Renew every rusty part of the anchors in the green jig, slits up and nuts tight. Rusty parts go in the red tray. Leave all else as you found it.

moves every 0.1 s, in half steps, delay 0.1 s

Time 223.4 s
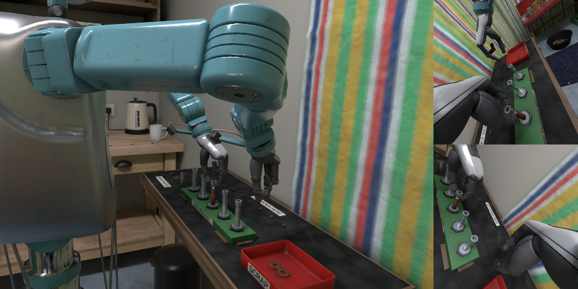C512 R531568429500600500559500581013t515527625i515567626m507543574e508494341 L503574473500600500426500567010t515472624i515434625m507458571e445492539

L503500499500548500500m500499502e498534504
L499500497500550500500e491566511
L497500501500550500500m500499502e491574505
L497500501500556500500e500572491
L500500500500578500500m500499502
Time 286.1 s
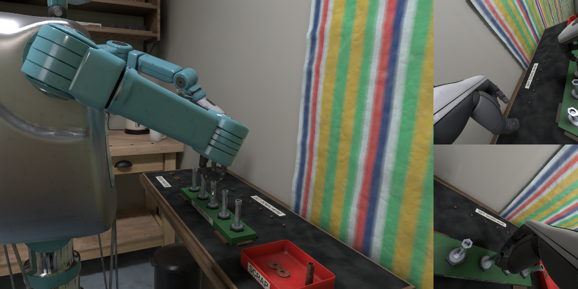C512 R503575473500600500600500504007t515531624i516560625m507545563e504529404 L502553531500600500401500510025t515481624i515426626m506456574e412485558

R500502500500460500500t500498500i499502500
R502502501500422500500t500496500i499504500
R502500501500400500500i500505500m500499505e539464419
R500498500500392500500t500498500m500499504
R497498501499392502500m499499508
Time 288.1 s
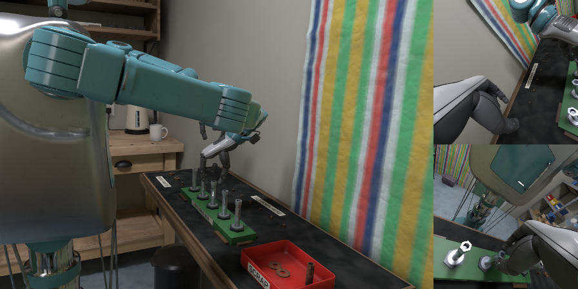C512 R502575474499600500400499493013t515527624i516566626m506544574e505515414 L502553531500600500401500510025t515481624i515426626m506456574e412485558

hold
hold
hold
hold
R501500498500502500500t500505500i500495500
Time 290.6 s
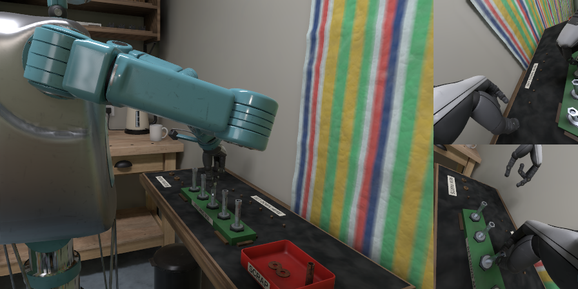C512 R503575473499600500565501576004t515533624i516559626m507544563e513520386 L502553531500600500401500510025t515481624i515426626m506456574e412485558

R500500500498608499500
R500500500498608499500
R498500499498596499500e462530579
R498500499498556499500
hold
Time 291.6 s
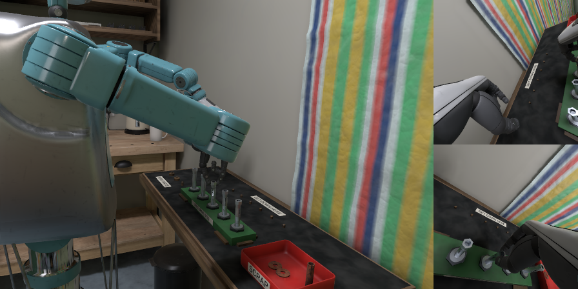C512 R503575473499600500600501503005t516532624i516559626m507545562e505528405 L502553531500600500401500510025t515481624i515426626m506456574e412485558

R500500500500496500500t499499500
R500500500500488500500t500498500i500502500
R500500500500456500500t500498500i500502500
R502500501500418500500t500496500i500505500m500500501e535470432
R502500501500396500500i499505500m500500502
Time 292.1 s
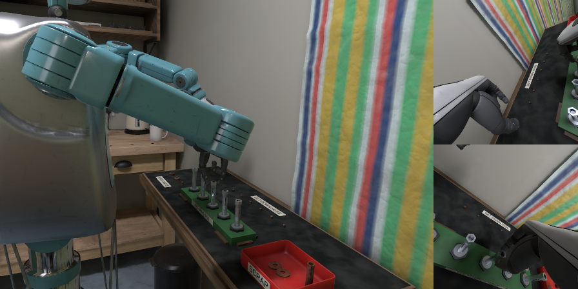C512 R503575474500600500597501525008t515530625i516562626m507545562e507527402 L502553531500600500401500510025t515481624i515426626m506456574e412485558

R500500500500390500500t500498500m500498507
R498500499500388500500m500499506e527458422
R500500500499388502500m500497505
R500500500499400502500m500500505e518442466
R500498500501416503500m500500505
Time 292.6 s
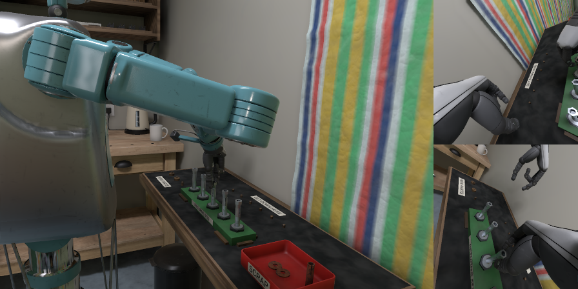C512 R503576473501600498523502597012t515527625i515567626m507542570e515513381 L502553531500600500401500510025t515481624i515426626m506456574e412485558

R502498501501426503500
R502498501502428501500
R501498503500428500500
R499500502500428500500e494530524
R497500501500418500500e487552534
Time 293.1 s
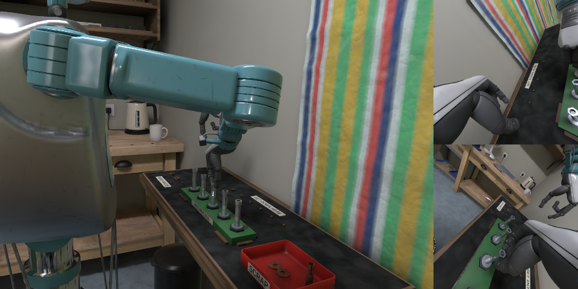C512 R503575474501600499458501591012t515527625i515567626m507543574e516510384 L502553531500600500401500510025t515481624i515426626m506456574e412485558

R498500499500406500500
R498500499499396502500
R497500501500390500500
R497500501500388500500
R498500499498388499500
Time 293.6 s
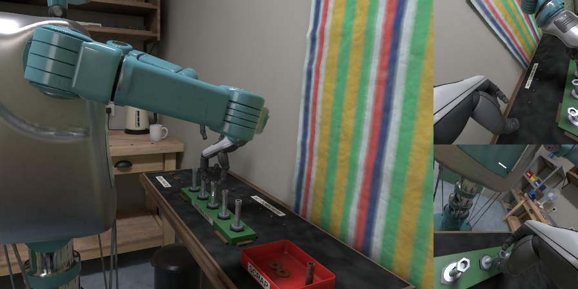C512 R503575474500600500404500529012t515527625i515567626m507543574e511516400 L502553531500600500401500510025t515481624i515426626m506456574e412485558

R498498499499418497500
R498498499499462497500
R503500497499490497500
hold
Rt500501500i500497500
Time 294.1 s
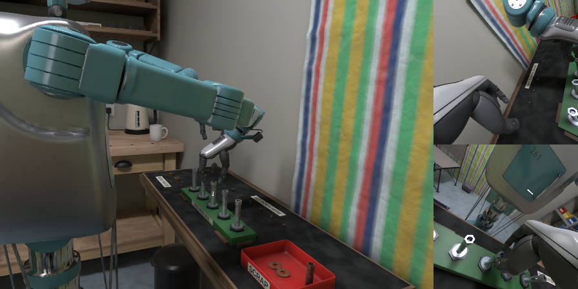C512 R502575473500600500402500482012t515527625i515567626m507543574e503515417 L502553531500600500401500510025t515481624i515426626m506456574e412485558

R499500502500504500500t500506500i500493500e503492497
R499500502500512500500i500493500
R503500499500514500500t500505500i501492500
R501502498500510500500t500505500i501492500
R500502500500508500500t501503499i501495498
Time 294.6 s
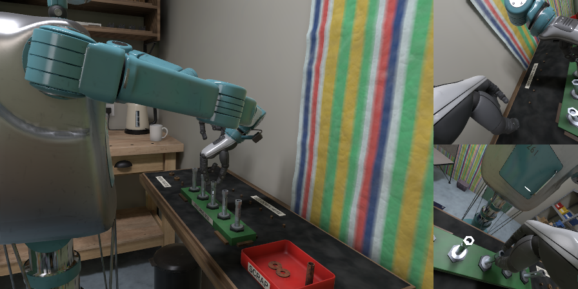C512 R503575473500600500401500489005t515532625i516560627m507543574e504514416 L502553531500600500401500510025t515481624i515426626m506456574e412485558

R500502500500512500500t501508497i501492496m500500498
R500502500500538500500t502512496i502489495m500500497
R500500500500574500500m500500497
R502500501500598500500i502490497m500500497e540506397
R502500501500606500500m500500497
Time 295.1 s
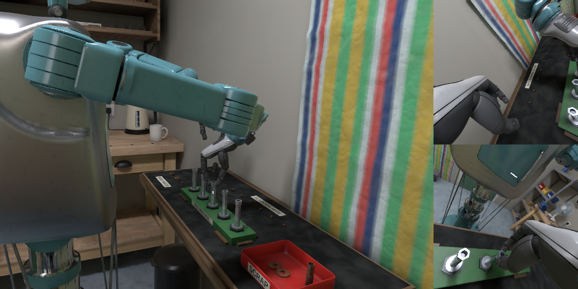C512 R503575474501600500404501528003t515532624i516558626m507543571e509516406 L502553531500600500401500510025t515481624i515426626m506456574e412485558

R500500500502604501500m500500497
R500500500502596501500
R503500499502590501500m500500497e514472440
R503500499502584501500e510472458
R498500499502578501500
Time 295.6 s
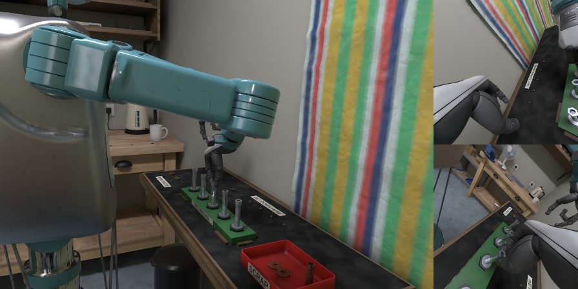C512 R503575474501600499461501592003t514533624i516559626m507544567e515513384 L502553531500600500401500510025t515481624i515426626m506456574e412485558

R498502499500578500500t503511497m500500497e499508482
R500500500500580500500
R502500501502584501500
R502500501502592501500m500501499
R502500501500602500500
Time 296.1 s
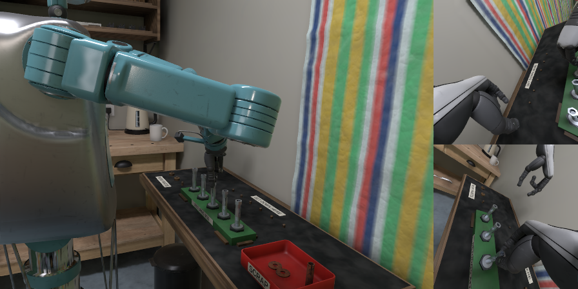C512 R503575473500600499533501594003t515533624i516559626m507544563e515515380 L502553531500600500401500510025t515481624i515426626m506456574e412485558

R502500501501608498500e478540567
R502500501501610498500
R500500500500610500500
R500500500500606500500e458532588
R498500499498572499500
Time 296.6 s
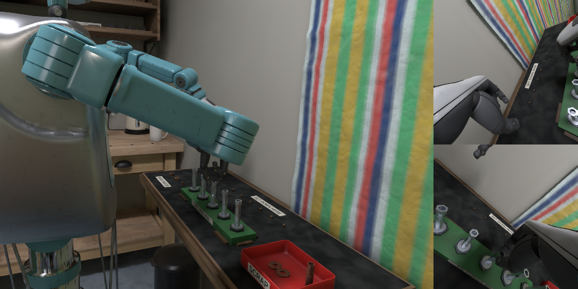C512 R503575473499600501597501525004t515533624i516559626m507545563e508527397 L502553531500600500401500510025t515481624i515426626m506456574e412485558

R498500499498532499500
R500500500498508499500
hold
R500500500t503509497i501491497
R500500500500498500500t501504499i500496499
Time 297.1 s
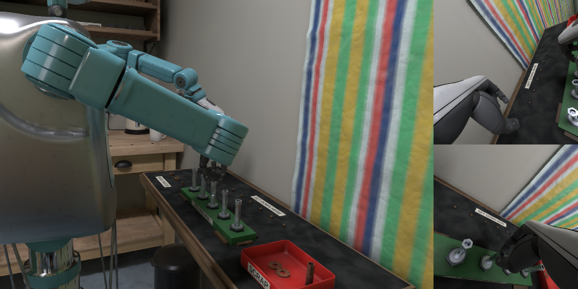C512 R503576473500600500600500502004t515533624i516559626m507545563e504529405 L502553531500600500401500510025t515481624i515426626m506456574e412485558

Rt500499500i500501500
R500500500500494500500
R500500500500488500500t500498500i500502500
R500500500500458500500t500498500i500502500
R502500501500420500500t500495500i500505500m500500501e535472437
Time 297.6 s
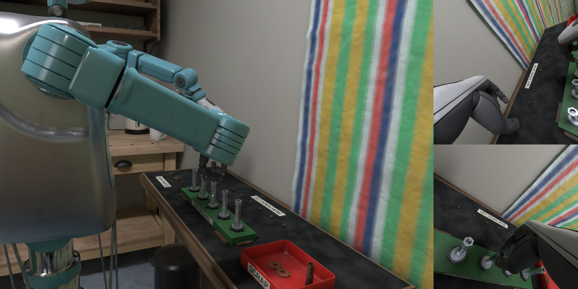C512 R503576474500600500599500517008t515530624i516561626m507545563e506528401 L502553531500600500401500510025t515481624i515426626m506456574e412485558

R500500500500398500500t500496500i499505500m500498504
R500500500499392502500t500498500i499504499m500499507
R500500500499390502500m500499507e528456425
R500500500500392500500m499500506
R498500499500402500500m499500505
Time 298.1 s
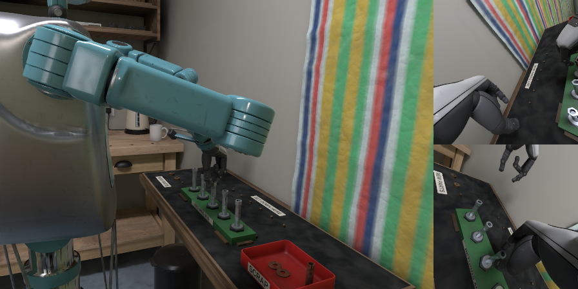C512 R503576474500600499542501591013t515527624i515567625m507543571e514518382 L502553531500600500401500510025t515481624i515426626m506456574e412485558

R500500500499412502500m500500502e515442487
R502498501501418503500i500499500m500501502
R503496503501424503500
R501498503500428500500
R501500503500426500500
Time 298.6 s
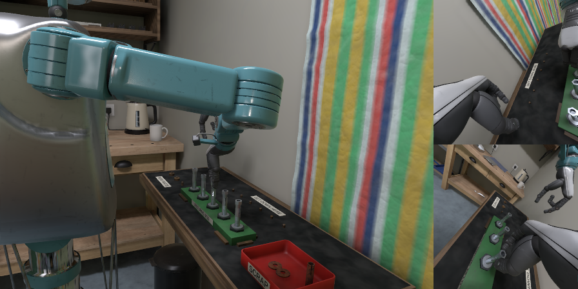C512 R503576474500600499476501597013t515527624i515566625m506544574e516508382 L502553531500600500401500510025t515481624i515426626m506456574e412485558

R497500501500414500500e485548537
R498500499500402500500
R496500498499394502500
R497500501500392500500
R497500501500392500500
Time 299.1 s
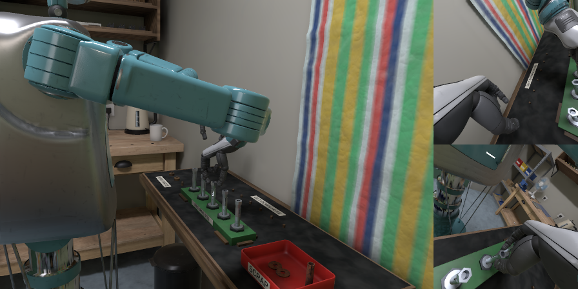C512 R503576474500600500407500537013t515527624i515566625m506544574e511516401 L502553531500600500401500510025t515481624i515426626m506456574e412485558

R498500499498398499500e454482606
R500498500499434497500
hold
R503500497499496497500
hold
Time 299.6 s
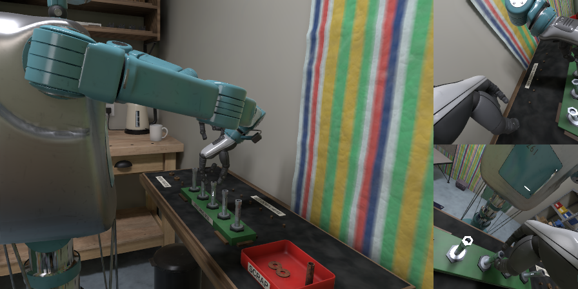C512 R502575474500600500401500489013t515527624i515566625m506544574e504514415 L502553531500600500401500510025t515481624i515426626m506456574e412485558

Rt500503500i500498500
R500500500500504500500t500505500i500496500
R500500500500506500500t500505500
R500502500t500505500i500496500
R500502500500502500500t500504500i500496500
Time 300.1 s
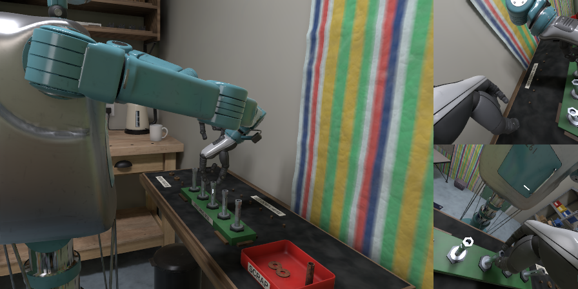C512 R502575473500600500400500492006t515532624i516562625m506544574e505514415 L502553531500600500401500510025t515481624i515426626m506456574e412485558

R500500500500504500500t500504500i500496500
R500500500500506500500t500502499i500499499
R500500500500508500500t501506498i501495498m500500499
R500500500500518500500t501509497i501492497m500500497
R502500501500552500500t501510497i501491497
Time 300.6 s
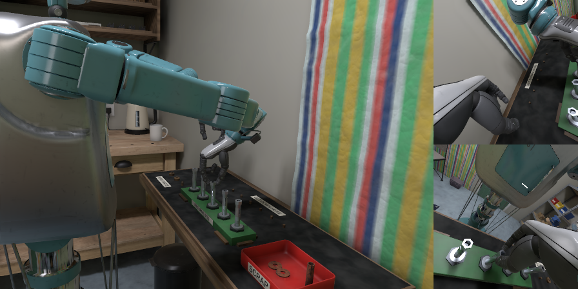C512 R502575474500600500400500497004t515534624i516561625m506544574e505515413 L502553531500600500401500510025t515481624i515426626m506456574e412485558

R502500501500586500500i501491497m500500497e537506409
R503500499500606500500m500500497
R500500500502608501500m500500497
R499500502502600501500m500500497e522486413
R500500500502592501500
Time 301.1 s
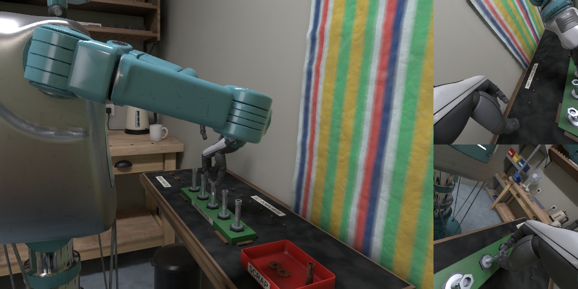C512 R503576474501600499436501577003t515534624i516560625m506544569e514515388 L502553531500600500401500510025t515481624i515426626m506456574e412485558

R500500500502586501500m500500497
R500500500502580501500e506484468
R500500500502578501500
R500500500502580501500m500500497
R500500500500586500500
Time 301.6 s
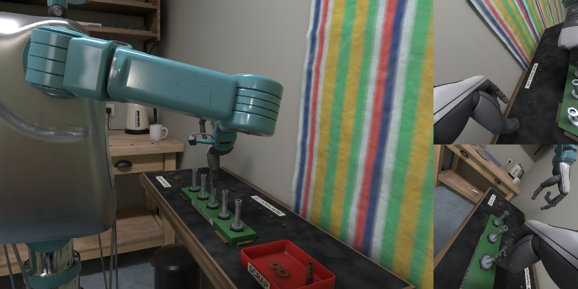C512 R503576473500600499505501600003t515534624i516560625m507544565e516512380 L502553531500600500401500510025t515481624i515426626m506456574e412485558

R502500501500594500500
R502500501502602501500
R502500501503608499500
R502500501501610498500e473540578
R502500501500606500500
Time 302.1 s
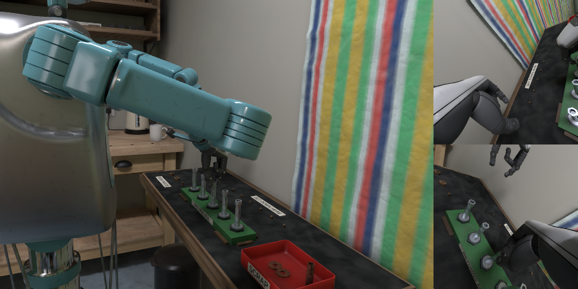C512 R503576474499600500583500556003t515534624i516560625m507544563e511524391 L502553531500600500401500510025t515481624i515426626m506456574e412485558

R503500499498592499500
R499500497498576499500
R498500499498558499500e476510548
R498500499498538499500e486494535
R500500500498520499500
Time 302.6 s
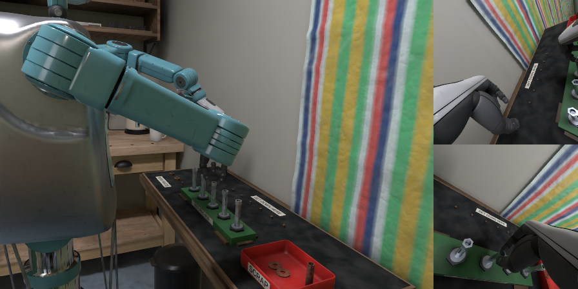C512 R503576473500600500600500499003t514534624i516560625m507544563e504529404 L502553531500600500401500510025t515481624i515426626m506456574e412485558

Rt503510497i501492498m500501499
hold
hold
R500500500500524500500e500484520
R500500500500546500500e496472538
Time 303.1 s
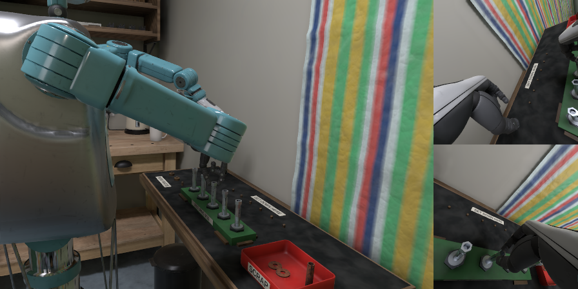C512 R503576473500600500599500487003t515534624i516561625m507545563e503527408 L502553531500600500401500510025t515481624i515426626m506456574e412485558

R500500500500536500500
hold
hold
Rt503507498i501493498e502490501
Rt501502499i500498499
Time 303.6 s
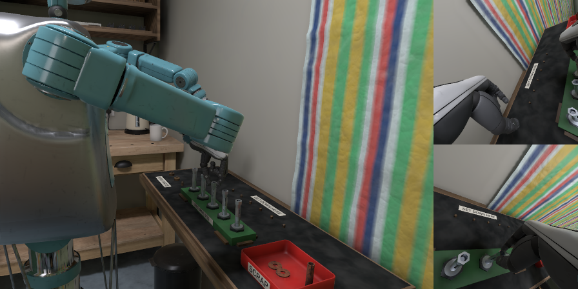C512 R503576473500600500596500472004t514534624i516561625m507545563e503524412 L502553531500600500401500510025t515481624i515426626m506456574e412485558

Rt500499500i500501500e505484502
R500498500t500499500
R500490500t500498500i500502500e507480503
R500478500t500498500i500503500e509470504
R499456497500496500500t501493500i500506500m500500502e515450500
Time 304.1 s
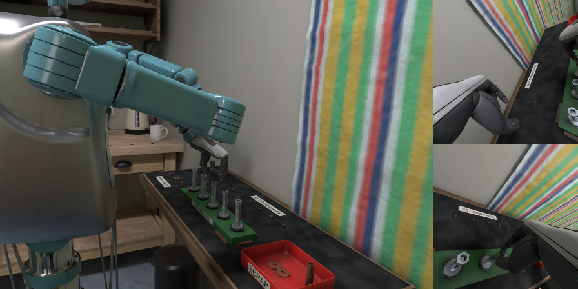C512 R503574473500600500596500472008t514531624i516563625m507545563e504519413 L502553531500600500401500510025t515481624i515426626m506456574e412485558

R495438491500488500500t501488500i500511500e523430493
R492428479500472500500m500498507e532406477
R489424466500458500500m500498508e533390460
R485430456499448502500m500499508e531386442
R480444452497444501500e525412430
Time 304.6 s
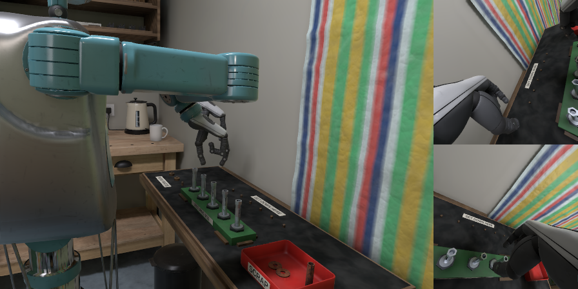C512 R501557468500600501600500495023t515520624i515574625m507543570e510501408 L502553531500600500401500510025t515481624i515426626m506456574e412485558

R482466452497444501500e521454424
R483482459499448502500m500500501e519478425
R488494468499462502500e510490445
R493496481500476500500
R497500492500488500500
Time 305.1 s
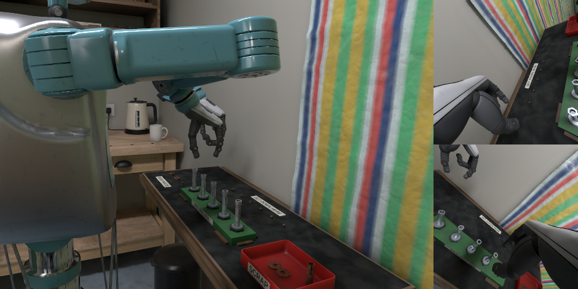C512 R497550457500600500592500538024t515520624i515574625m507543574e516487390 L502552531500600500401500510025t515481624i515426626m506456574e412485558

hold
L502500501
hold
hold
hold
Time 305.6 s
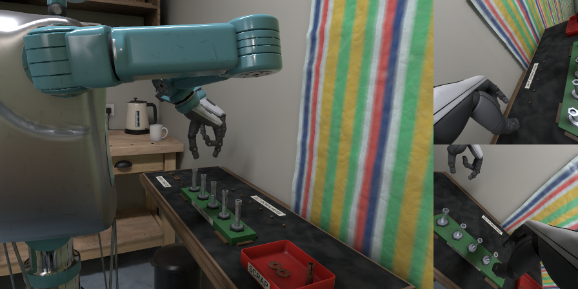C512 R497551457500600500591500541024t515520624i515574625m507543574e516487388 L502553531500600500401500510025t515481624i515426626m506456574e413485558

hold
hold
hold
hold
hold
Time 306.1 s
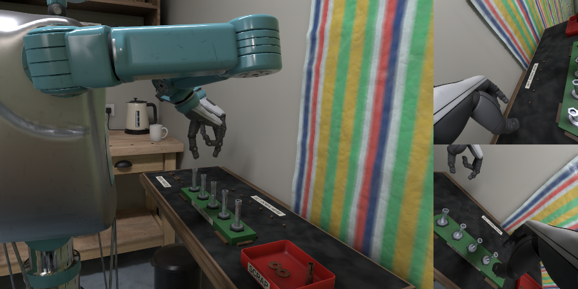C512 R497550457500600500591500541024t515520624i515574625m507543574e516487388 L502553531500600500401500510025t515481624i515426626m506456574e413485558

done
